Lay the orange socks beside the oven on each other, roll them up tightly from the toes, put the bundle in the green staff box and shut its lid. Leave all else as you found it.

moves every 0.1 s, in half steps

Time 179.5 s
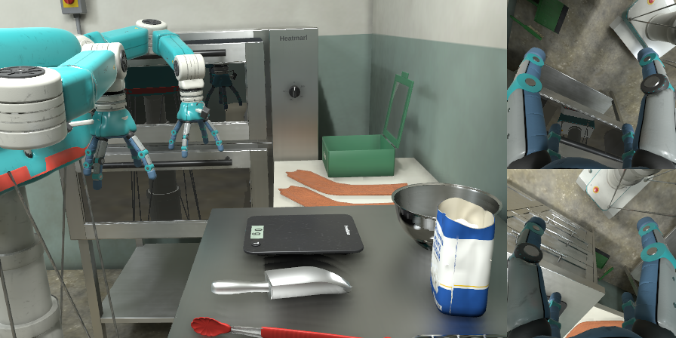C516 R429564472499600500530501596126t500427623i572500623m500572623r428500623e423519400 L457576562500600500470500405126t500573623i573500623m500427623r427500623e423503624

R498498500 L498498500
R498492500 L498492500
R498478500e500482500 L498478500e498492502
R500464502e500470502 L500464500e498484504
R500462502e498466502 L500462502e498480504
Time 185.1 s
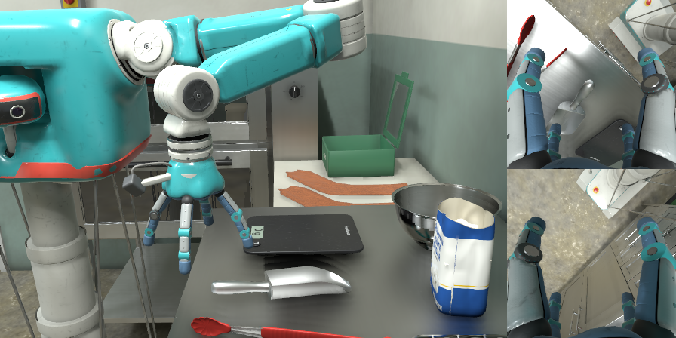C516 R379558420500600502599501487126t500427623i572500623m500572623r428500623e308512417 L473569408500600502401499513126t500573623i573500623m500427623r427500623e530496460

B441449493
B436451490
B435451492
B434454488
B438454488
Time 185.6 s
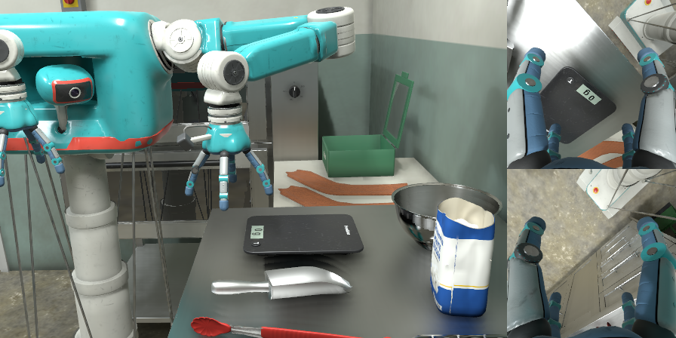C516 R387557461499600500600501493126t500427623i572500623m500572623r428500623e315512449 L482568455499600500400499507126t500573623i573500623m500427623r427500623e535501501

B443455491
B444457486
B453457488
B461458487
B470458485
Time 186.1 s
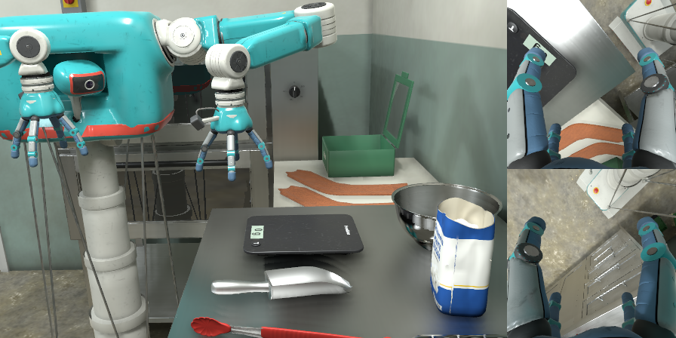C516 R391557490500600500600500497126t500427623i572500623m500572623r428500623e321512475 L486567487500600500400500503126t500573623i573500623m500427623r427500623e538500536

B479458483
B489458481
B497458482
B503458494
B508458521
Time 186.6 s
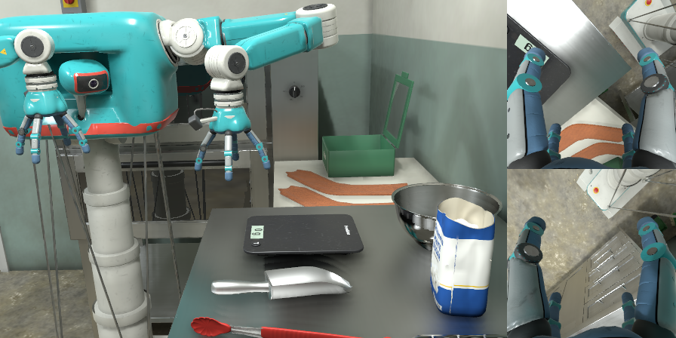C516 R389557494499600500600501493126t500427623i572500623m500572623r428500623e317512482 L484568487500600500400500507126t500573623i573500623m500427623r427500623e536500534

R500500496 L500498498 B511459548
L503498506 B514460567
B516462578
R502498502 L502498502 B518464586
B521466596
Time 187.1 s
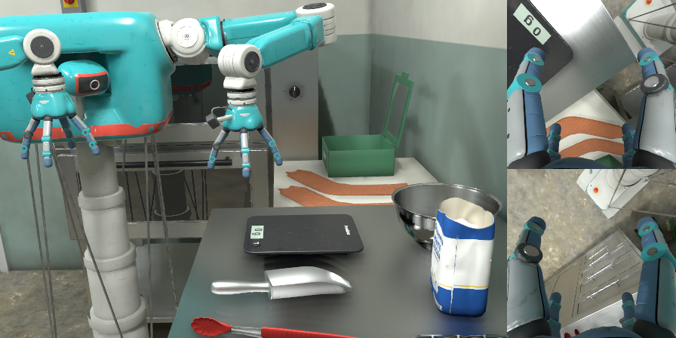C516 R396557488500600500600500504126t500427623i572500623m500572623r428500623e328512466 L491568492500600500400500496126t500573623i573500623m500427623r427500623e538499548

R502498498 B523467604
B523470607
R500496500500498500500 L500498502 B523474607
R502498500 B523476608
B523479608
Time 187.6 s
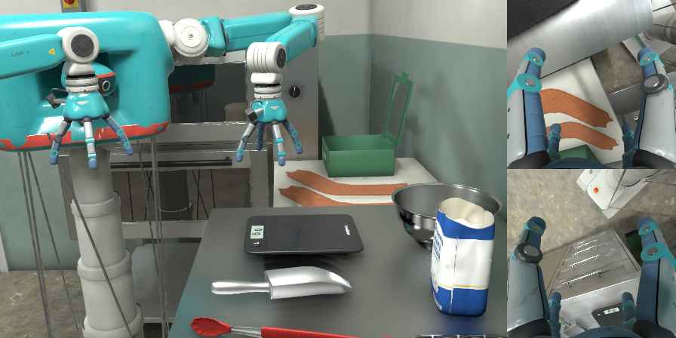C516 R417557479499600501594501535126t500427623i572500623m500572623r428500623e356512440 L506568511500600500406500466126t500573623i573500623m500427623r427500623e535498577

L500498502 B522482606
B520485601
B519488595
B518491588
B516490587
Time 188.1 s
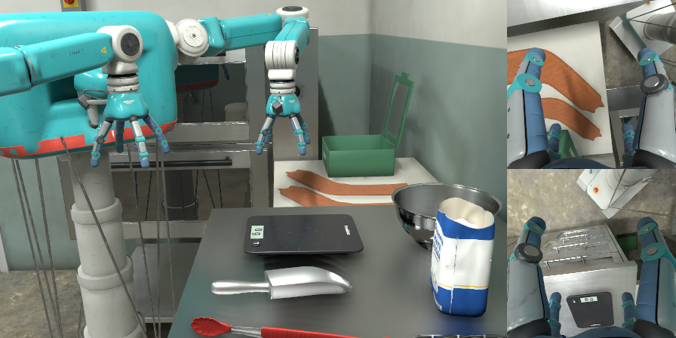C516 R437557477499600501582501557126t500427623i572500623m500572623r428500623e387512424 L516569530499600500417499444126t500573623i573500623m500427623r427500623e526498601

B512491577
L496494502 B509495550
R504498498500502500500 L506500497 B507496535
B504496523
R494496499 L496496500
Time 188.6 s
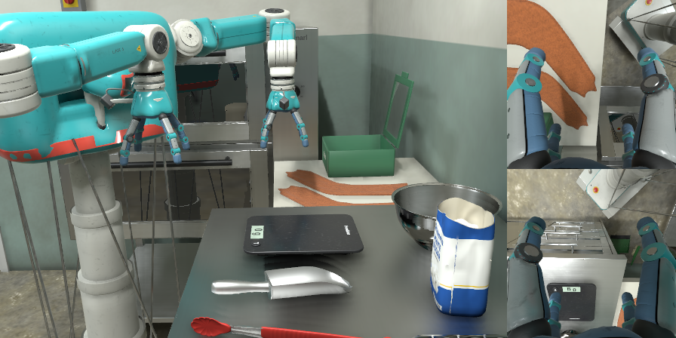C516 R447557480499600500573501569126t500427623i572500623m500572623r428500623e406512420 L516568545499600500427499432126t500573623i573500623m500427623r427500623e514499617

hold
hold
hold
hold
R498498502
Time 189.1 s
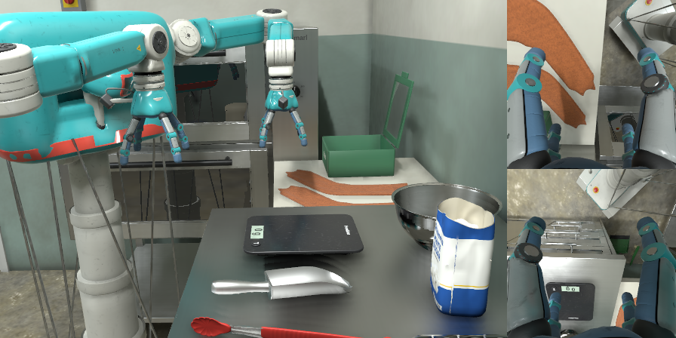C516 R447557480499600500572500570126t500427623i572500623m500572623r428500623e407512420 L515568546500600500428500431126t500573623i573500623m500427623r427500623e514499618

hold
L500498500
hold
B500500500
Li502500499r498500499
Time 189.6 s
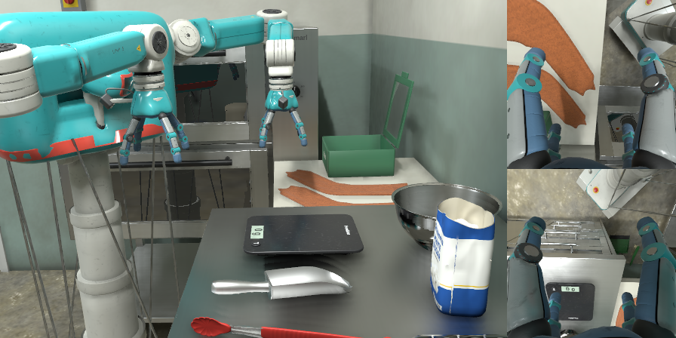C516 R447557480499600500572500569126t500427623i572500623m500572623r428500623e407512420 L515568546500600500428500431126t500573623i573500623m500427623r427500623e514499618

Li508500496r492500496
Li514500492r486500492
Li519500488r481500488
Lr485500491
Li511500492r489500492
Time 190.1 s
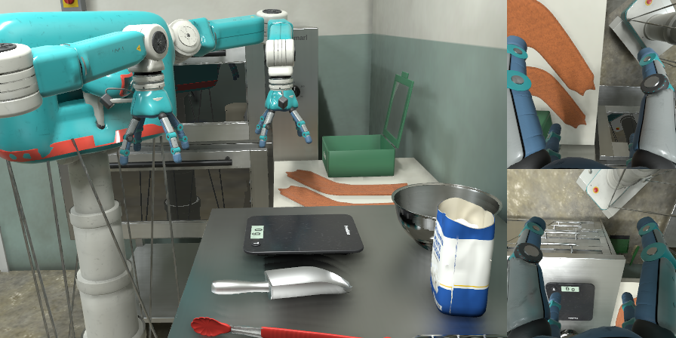C516 R447557480499600500572500570126t500427623i572500623m500572623r428500623e407512420 L515568546500600500428500431126t500573623i590500613m500427623r410500613e514499618

hold
Lr497500497
Li502500499
Le500490500
Le501476494
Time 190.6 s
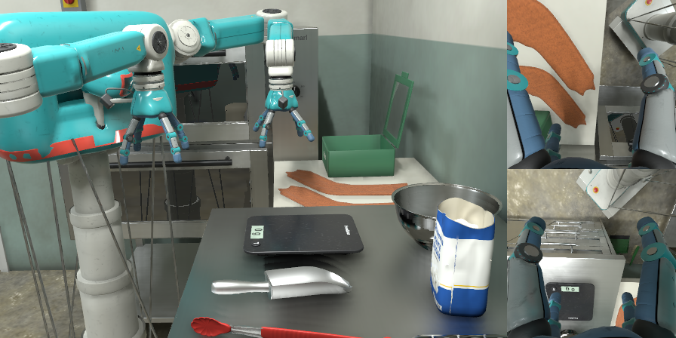C516 R447557481499600500572500570126t500427623i572500623m500572623r428500623e407512420 L515568546500600500428500431126t500573623i597500608m500427623r404500608e514498618

Le503470490
Le501472494
Le501476494
hold
Le500480496
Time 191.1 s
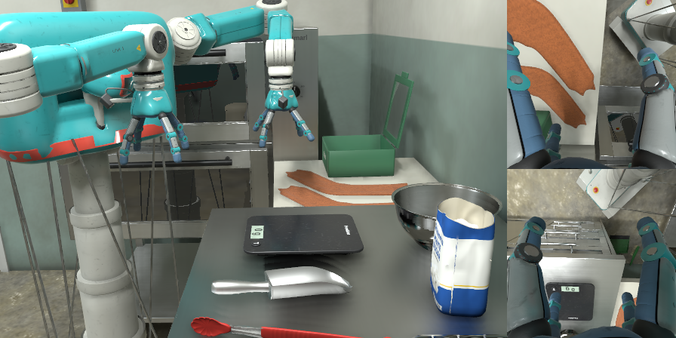C516 R447557480499600500572500570126t500427623i572500623m500572623r428500623e407512420 L515568546500600500428500431126t500573623i596500608m500427623r404500608e514492616

hold
Le500480496
L498498502
Le500484496
hold
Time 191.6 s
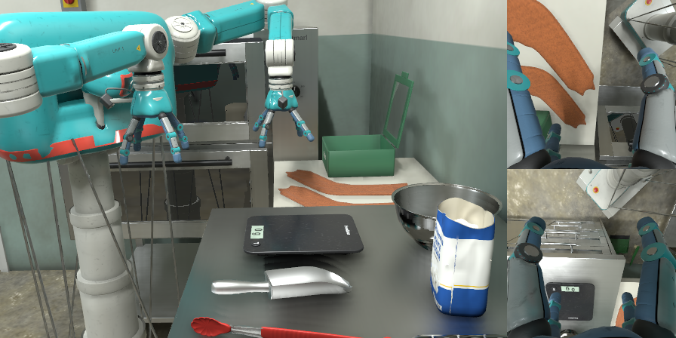C516 R447557480499600500572500570126t500427623i572500623m500572623r428500623e407512420 L515568546500600500428500431126t500573623i596500608m500427623r404500608e515487614

hold
hold
hold
L504506504t500491500m500509500
L507512509500504500500t500488500m500512500
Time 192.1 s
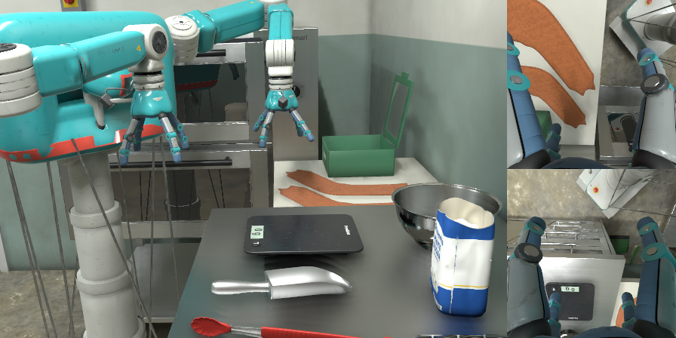C516 R447557481499600500572500570126t500427623i572500623m500572623r428500623e407512420 L516569546500600500428500431126t500571623i596500608m500429623r404500608e515487614

L507514511500506500500t500489500m500511500
L507514509498506500500t500492499m500510499
L507514509498506500500t500493500m500511500
L509514509500506500500t500494500m500511500
L509514509t500494500m500512500
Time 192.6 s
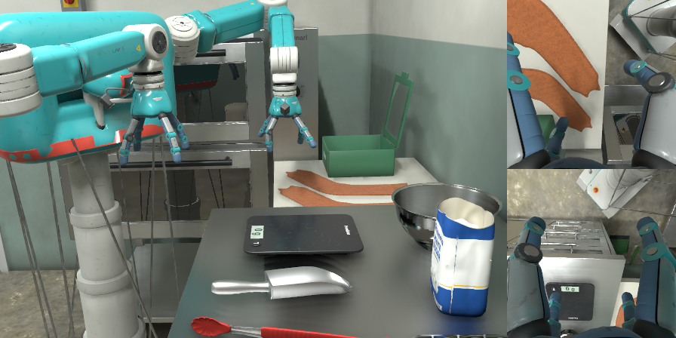C516 R447557481499600500572500570126t500427623i572500623m500572623r428500623e407512420 L518573549500600500424500435094t500555623i596500608m500447623r404500608e514488615

L509516509500504500500t500494500m500512500
L507514509500506500500t500493500m500512500
L507514509500506500500t500493500m500512500
L509514509500506500500t500492500m500512500
L509514509500506500500t500492500m500511500
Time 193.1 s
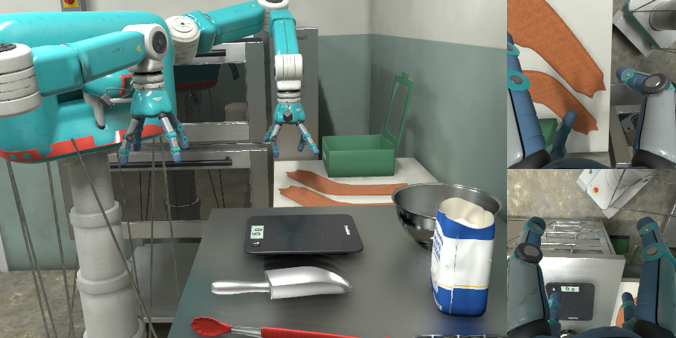C516 R447557481499600500572500570126t500427623i572500623m500572623r428500623e407512420 L521578551499600500421499439067t500545623i596500608m500464623r404500608e515489615

L507514509500506500500t500489500m500505500
L507514509500506498500t500488500m500505500
L509514509500506498500t500488500
L509514511500506500500t500493498i499500501m500514496r501500501
L507514511t500497500i499500500m500501500r500500501
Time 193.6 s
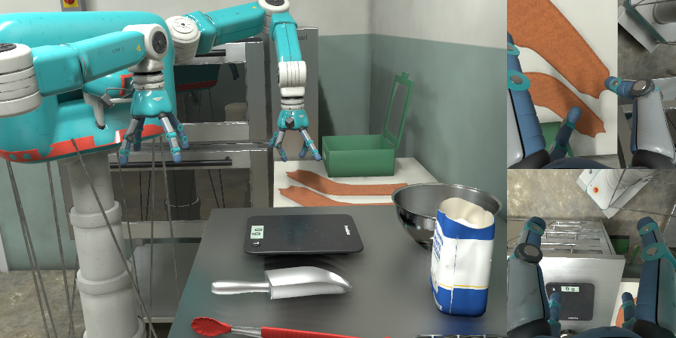C516 R447557481499600500572500570126t500427623i572500623m500572623r428500623e407512420 L523582553500600500418500443044t500530623i596500608m500472623r404500608e515491615

L507514509500504500500t500499500i500500499
L509514507500506500500t500499501i501500499
L509514509500506500500
L507514509500506500500
L507514509498506500500
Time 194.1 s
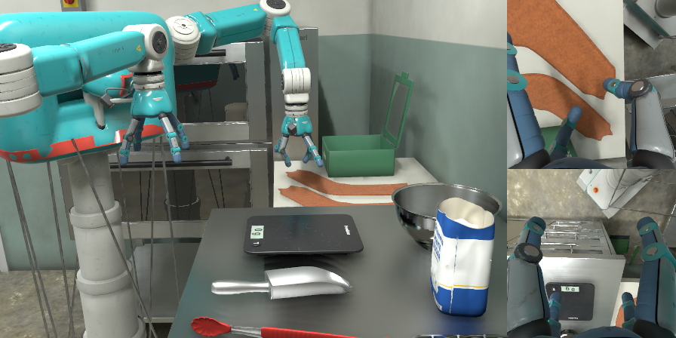C516 R447557481499600500572500570126t500427623i572500623m500572623r428500623e407512420 L526587555499600500415499448041t500528623i597500608m500473623r404500609e515492615

L505508506
hold
hold
hold
hold
L498496500
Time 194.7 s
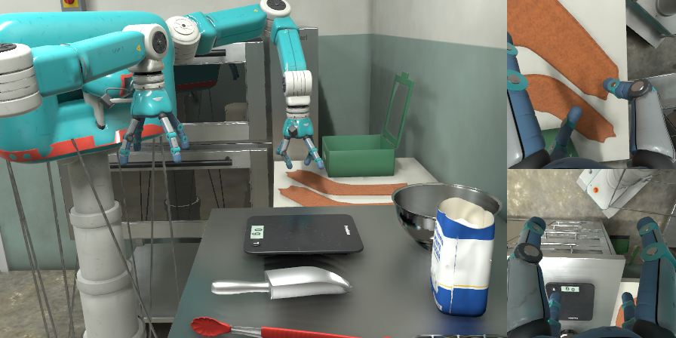C516 R447557481499600500572500570126t500427623i572500623m500572623r428500623e407512420 L527589556499600499414499449041t500528623i597500608m500473623r404500609e515493615

L498494500
hold
hold
hold
L497526510
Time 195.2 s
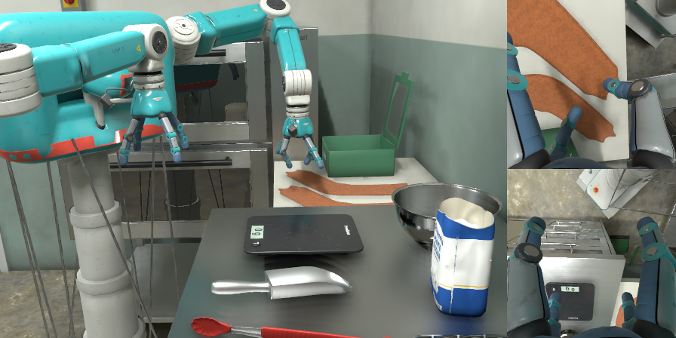C516 R447557481499600500572500570126t500427623i572500623m500572623r428500623e407512420 L527589556500600499414499449041t500528623i597500608m500473623r404500609e515492615

L494554520500502500500e509520493
L494564522
L496558520
L497548514
L497536508
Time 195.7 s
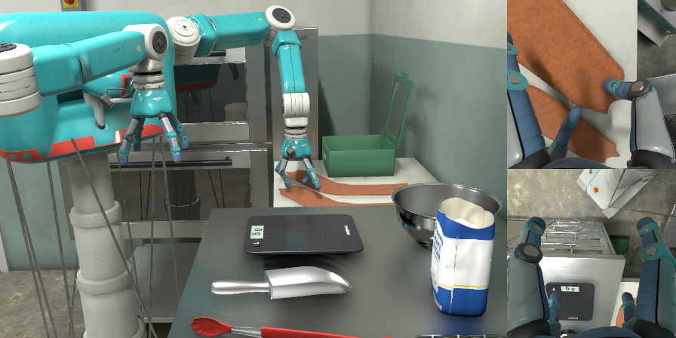C516 R447557481499600500572500570126t500427623i572500623m500572623r428500623e407512420 L526605560499600499414499450041t500528623i597500608m500473623r404500609e517499613

L498530504
L498524502
L500512500
L498504500500502500500
hold
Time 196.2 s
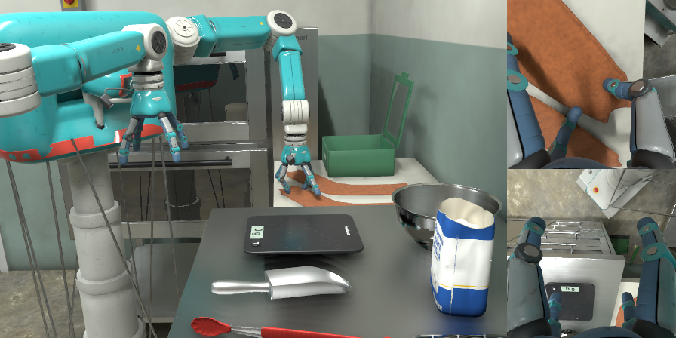C516 R446557481499600500572500570126t500427623i572500623m500572623r428500623e407512420 L525608560500600499413499450040t500527623i597500608m500473623r404500609e518503612

Lt500501500
Lm500498501
Lt500499500i500500499m500501500r499500499
Lt500489503i502500498m500508501r498500497
Lt500485501i502500498m500509501
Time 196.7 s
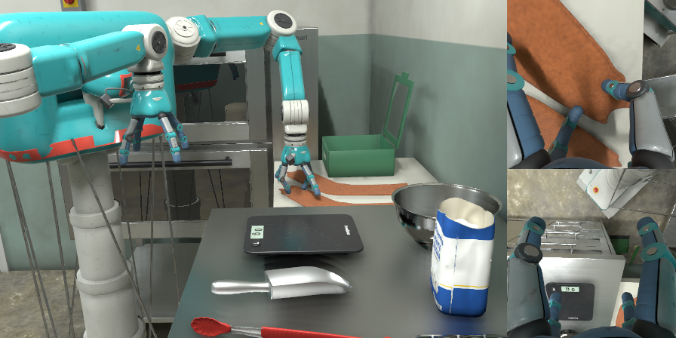C516 R446557480499600500572500570126t500427623i572500623m500572623r428500623e407512420 L525608560499600499413499450032t500522624i597500607m500476623r404500608e518503612

Lt500483498m500509500r498500498
Lt500479493m500512498
Lm500512497
Lm500512497
Lm500512496
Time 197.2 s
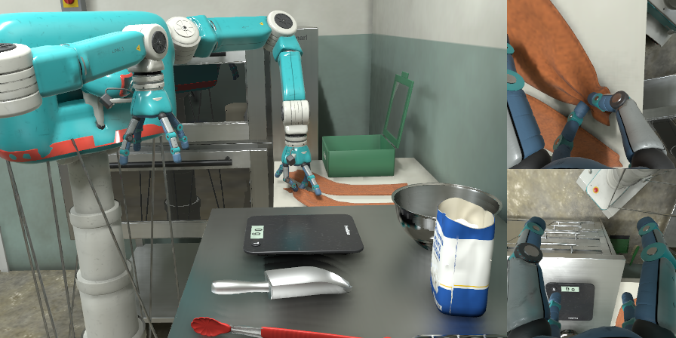C516 R447557480499600500572500570126t500427623i572500623m500572623r428500623e407512420 L526609560500600500413500450002t500503621i598500606m500488622r402500606e518503612

Lm500512495
Lm500513495
Lm500513494
hold
Lm500513494
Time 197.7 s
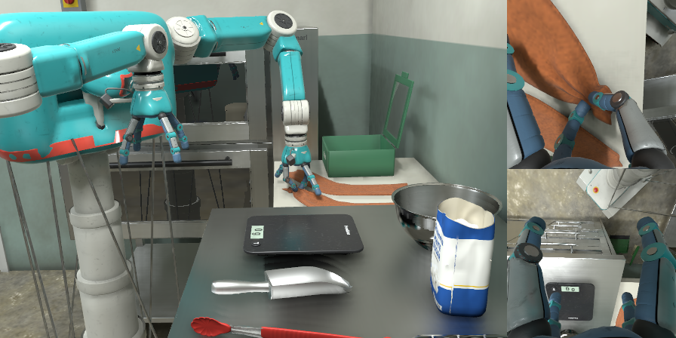C516 R447557480499600500572500570126t500427623i572500623m500572623r428500623e407512420 L526609560500600500413500450001t500504621i598500606m500489622r402500606e518503612

hold
L496488502
L496466502
L500448502
L500440504
